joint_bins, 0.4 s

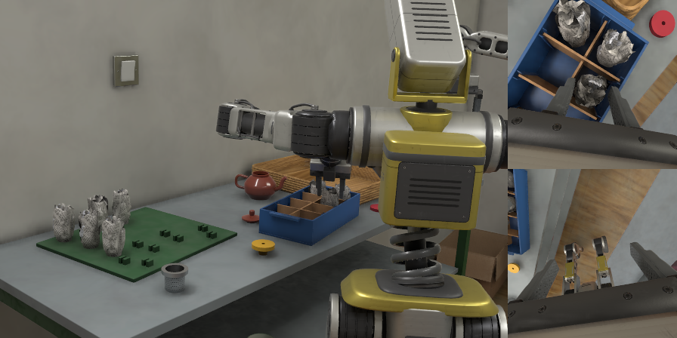R joints 124 36 -96 103 -60 98 -112, 384 -125 339, 0 0 -100, 0 -100 0, 110. L joints 85 43 -97 105 -119 67 61, 515 156 94, 42 -6 -91, -14 -99 0, 52. Torso joints 381. Base. Camera -1279 243 619, 96 7 -25, 8 -100 4

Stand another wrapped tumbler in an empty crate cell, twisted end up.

128 128 128 128 128 128 128 255 131 127 120 126 130 121 128 107 128 128 128 128
